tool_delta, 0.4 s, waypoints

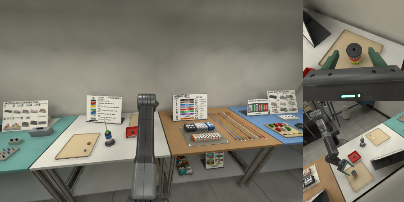R -84 570 953, -48 64 60, 78 0 63, 78. Camera 1528, 0 44 90, 100 0 0

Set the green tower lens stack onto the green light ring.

R510500510
